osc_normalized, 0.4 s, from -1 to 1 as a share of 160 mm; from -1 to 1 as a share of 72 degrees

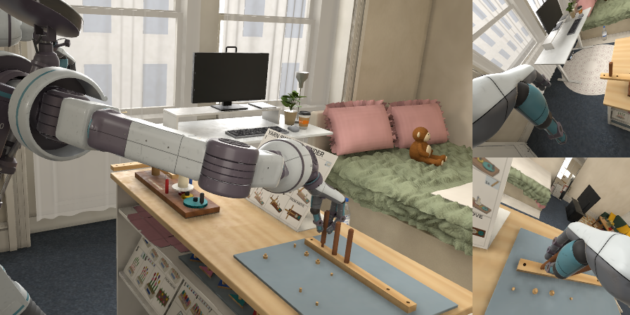R 727 -586 100, 0 0 -100, 88 -47 0, 5, tips 22 44 153, 34 70 155, 9 70 155. L 454 576 382, 0 0 -100, -82 -57 0, 119, tips 21 14 152, 30 -130 154, 6 -130 154. Base. Camera -526 -1398 755, 68 67 -29, 71 -70 7

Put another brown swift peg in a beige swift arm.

[0.058, 0.375, 0.153, 0.000, -0.002, 0.006, 1.00, 0.000, 0.000, 0.000, 0.000, 0.000, 0.000, 0.000, 0.000, 0.000, 0.000, 0.000, 0.000, 0.000, 0.000, 0.000, -1.00, 0.000, 0.000, 0.000, 0.000, 0.000, 0.000, 0.000, 0.000, 0.000, 0.000, 0.000, 0.000]
